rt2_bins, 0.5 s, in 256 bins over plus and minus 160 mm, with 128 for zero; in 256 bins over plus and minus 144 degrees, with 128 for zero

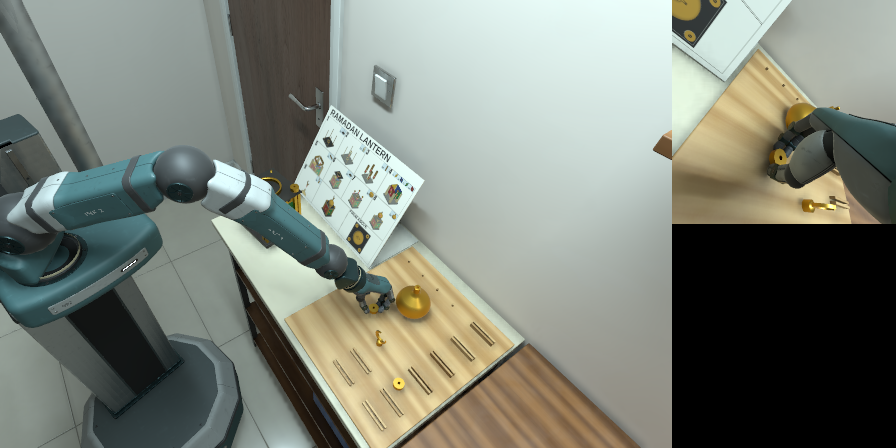R 548 488 24, 15 -9 -99, 54 84 0, 19, tips 15 29 124, 24 62 125, 7 63 125. Base. Camera 826 -14 943, -43 52 -73, 75 66 3

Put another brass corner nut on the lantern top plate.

0 127 128 164 128 128 128 249 128 128 128 127 127 128 127 127 128 128 128 128
